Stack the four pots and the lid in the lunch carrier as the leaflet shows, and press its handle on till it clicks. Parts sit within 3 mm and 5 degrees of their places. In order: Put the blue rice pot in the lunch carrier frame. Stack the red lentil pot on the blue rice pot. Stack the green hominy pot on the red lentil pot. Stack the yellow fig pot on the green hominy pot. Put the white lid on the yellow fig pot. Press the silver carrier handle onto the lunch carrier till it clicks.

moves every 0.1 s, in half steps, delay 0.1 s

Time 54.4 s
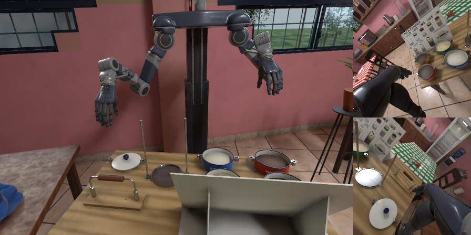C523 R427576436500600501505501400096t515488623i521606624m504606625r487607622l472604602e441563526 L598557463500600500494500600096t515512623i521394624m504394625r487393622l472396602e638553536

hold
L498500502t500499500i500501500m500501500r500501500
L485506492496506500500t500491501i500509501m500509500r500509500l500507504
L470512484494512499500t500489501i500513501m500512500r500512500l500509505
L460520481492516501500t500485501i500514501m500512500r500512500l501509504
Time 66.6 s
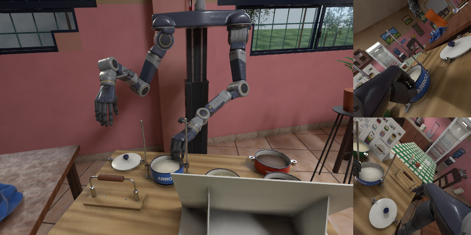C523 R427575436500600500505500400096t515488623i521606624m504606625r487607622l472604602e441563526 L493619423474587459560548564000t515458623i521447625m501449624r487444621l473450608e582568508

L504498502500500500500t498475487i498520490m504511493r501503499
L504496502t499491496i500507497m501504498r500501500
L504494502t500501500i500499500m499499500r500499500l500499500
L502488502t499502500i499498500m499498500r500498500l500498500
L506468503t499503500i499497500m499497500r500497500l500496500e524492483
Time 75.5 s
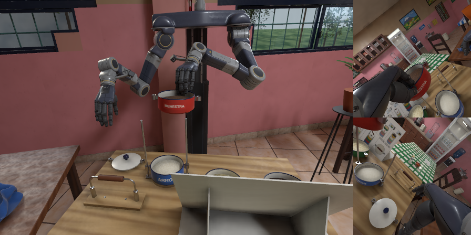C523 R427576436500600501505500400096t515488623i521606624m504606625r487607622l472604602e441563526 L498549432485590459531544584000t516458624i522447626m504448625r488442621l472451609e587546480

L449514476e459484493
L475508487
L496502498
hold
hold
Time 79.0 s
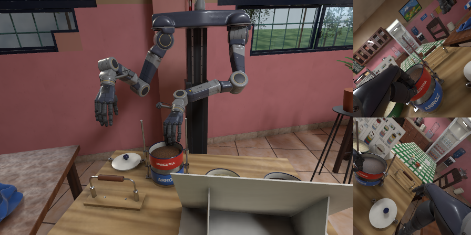C523 R427576436500600500505500400096t515488623i521606624m504606625r487607622l472604602e441563526 L487605425493590457524543587000t516458624i522447626m504448625r487442620l472451609e573554490

L502516502
hold
hold
hold
L504498502500500500500t501481492i498513495m501505498r500502499
Lt500501500i500501500m500501500r500501500
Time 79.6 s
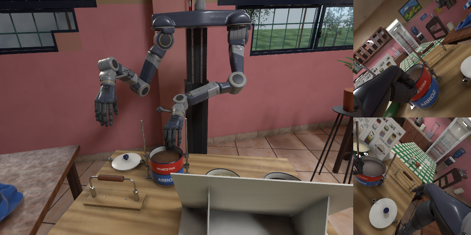C523 R427576436500600500505500400096t515488623i521606624m504606625r487607622l472604602e441563526 L487607425493590457524543587000t516458624i522447626m504448625r487442620l472451609e572555490

L502494502t500502500i500499500m500499500r500498500l500498500
L502490502t500503500i501498500m500497500r500497500l500497500
L505472505t500502499i500497499m500496499r500496500l500495500
L515452506500502500500t500507500i500490499m500492500r500492500l500490500
L542450515500508500500t500509500i500490499m500491500r500492501l500486500
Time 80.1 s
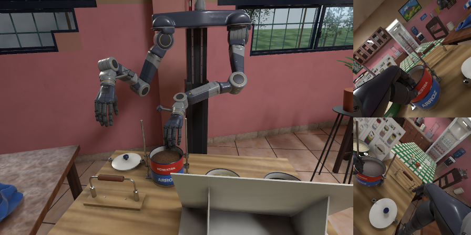C523 R427576436500600500505500400096t515488623i521606624m504606625r487607622l472604602e441563526 L487604425493590457524543587003t516462624i521444626m504445625r487439621l472448609e573555490

L574458521500514502500t499507501i500493500r500496501l501491500e595522517
L597474516500516502500r500501501l500492500e611524532
L604492505500516502500r500503500e610522543
L602512488500516502500e599514546
L600524476500516502500e590500539
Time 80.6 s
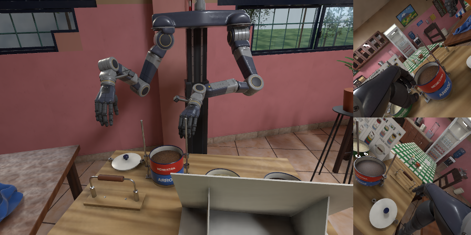C523 R427575436500600500505500400096t515488623i521606624m504606625r487607622l472604602e441563526 L507595428487590458533544583020t515470625i521435626m504436625r487434622l473434609e598560497

L593534465500518502500e578484524
L588538454500518502500e566472506
L583540446502516502500e552464486
L580540439502516502500e540458473
L573534432500516502500e525454459
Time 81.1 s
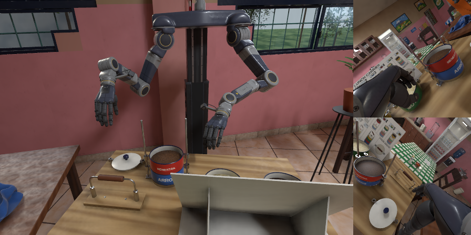C523 R427576436500600500505500400096t515488623i521606624m504606625r487607622l472604602e441563526 L533606416478589461547545576020t515470625i521435626m504436625r487435621l472433609e620554500

L563528429500516502500
L546518439500512502500
L532510453500508502500
L517502476
L505498493500502500500
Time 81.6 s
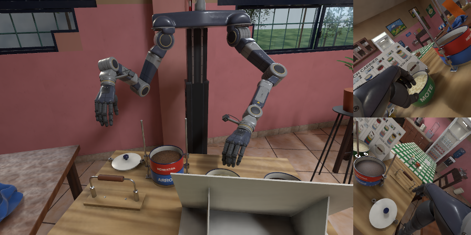C523 R427575436500600500505500400096t515488623i521606624m504606625r487607622l472604602e441563526 L545612400472589464554545571020t515470625i521435626m504436625r487435621l472433609e620546491

hold
hold
hold
hold
L502520504
L502540504
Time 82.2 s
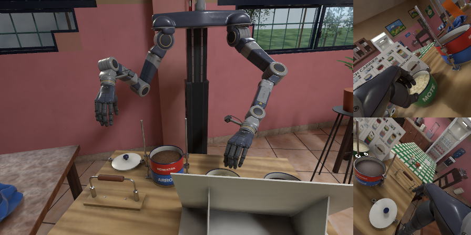C523 R427575436500600500505500400096t515488623i521606624m504606625r487607622l472604602e441563526 L546612399472589464555545570020t515470625i521435626m504436625r487435621l472433609e618546490

L502544504
L502538502
L502524502
hold
L502498502
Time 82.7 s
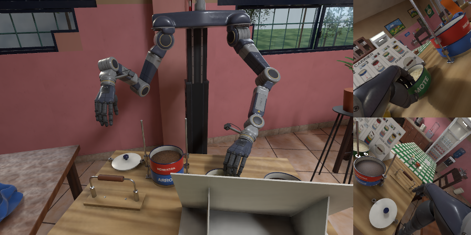C523 R427575436500600500505500400096t515488623i521606624m504606625r487607622l472604602e441563526 L546622399472589465555545570020t515470625i521435626m504436625r487435621l472433609e612552492

hold
Lt500495500i500506500m500503501r500504500l500505500
Lt500494500m500504501r500505500
Li500507499m500505500r500505500l500501500
Lt500495500i500507500m500506500r500505500
Lt500495500i500506500m500506500r500505500
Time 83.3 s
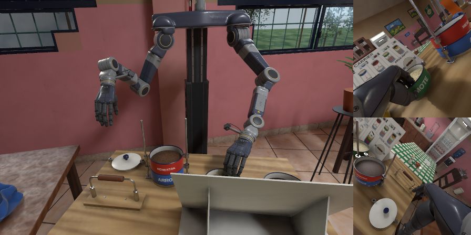C523 R427575436500600500505500400096t515488623i521606624m504606625r487607622l472604602e441563526 L546622399472589464555545570010t515465625i521441626m504439626r487439621l472435610e613552492

Lt500495500i500506500m500505500r501500500
Li499501499m500506500r500499500
Lt501492497i499507497m500502498r500502499l500501500
Lt503477490i498516494m500505497l500502500
Lt505464480i498522490m501509494r501505498l500503499
Lt506461477i498524488m501511494r501506498l500503499
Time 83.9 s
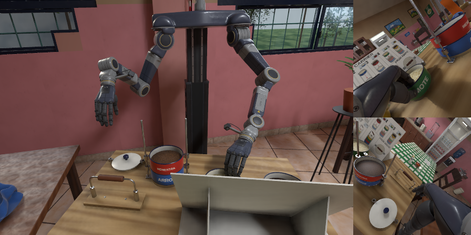C523 R427575436500600500505500400096t515488623i521606624m504606625r487607622l472604602e441563526 L546622399472589464555545570000t515460624i520446626m504446625r487441622l472435609e613551492

L502494502
L500476502t504465480i497522489m500509495r500504498
L500452500t503471486i498518492m500507497r500503499l500501500
L498424502t503468482i498521490m500508496
L500404504t504464479i498523489m500509495r500504499
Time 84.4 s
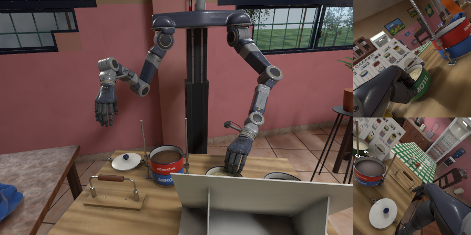C523 R427576436500600501505501400096t515488623i521606624m504606625r487607622l472604602e441563526 L546617399472590465555545571000t516459624i521446626m504447625r488443621l473437609e616548491

L497392506498498502500t505463478i501524488l500501500
L493390507m500509495
L487390508i498524488m501509495r501504498
L485390510t503463478
L478392512
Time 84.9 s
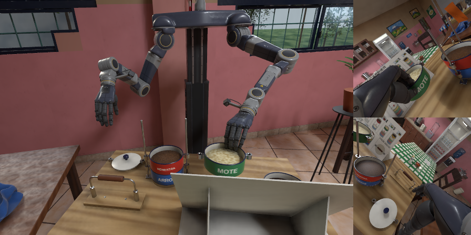C523 R427575436500600500505500400096t515488623i521606624m504606625r487607622l472604602e441563526 L544587400473589464554545571000t517459624i521446626m504447625r488444621l473438609e629521482

L474394515
L465396520
L457400523498498500500e483408478
L446408528e472418481
L436418533e460434479
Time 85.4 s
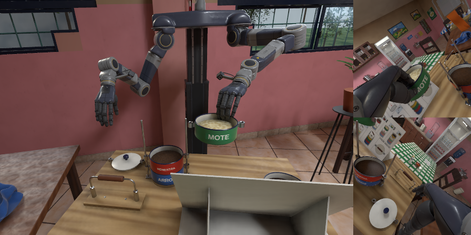C523 R427575436500600500505500400096t515488623i521606624m504606625r487607622l472604602e441563526 L534559405473589464554545572000t517459624i521446626m504447625r488444621l473438609e626496476

L423434537t502464478r500503499l500501500e454452478
L415448540498500502500e445470475
L410472546500498502500e439492472
L408488547498498502500e429514469
L408506547e425526471
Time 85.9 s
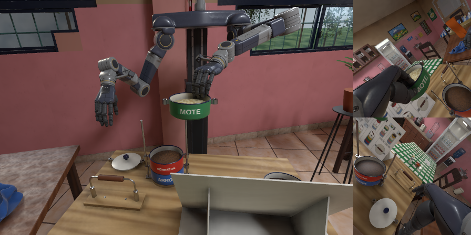C523 R427575436500600501505500400096t515488623i521606624m504606625r487607622l472604602e441563526 L511547415473590464553545572000t517459624i521446626m504447625r488444621l473438609e610489469

L412516546t501464479l500501500
L431522538
L452518526
L478510515
hold
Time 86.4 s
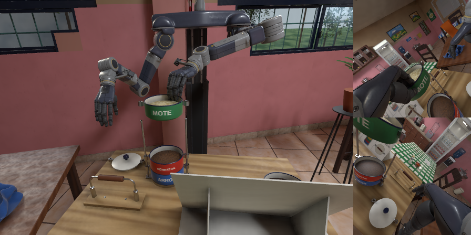C523 R427576436500600501505500400096t515488623i521606624m504606625r487607622l472604602e441563526 L492552424473589464553545572000t516459624i521446626m504447625r488443621l473438609e596496465

hold
hold
L500508500496496500500
L500522498496492498500e476510497
L502534500498494498500t500464479i498523489e482518496
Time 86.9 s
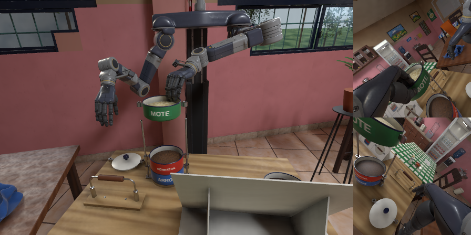C523 R427575436500600500505500400096t515488623i521606624m504606625r487607622l472604602e441564526 L492554424475589462551545573000t516459624i521446626m504447625r488443621l473438609e593498465

L504538500
L503540504498498500500
L503534504
L504526502
L502518502
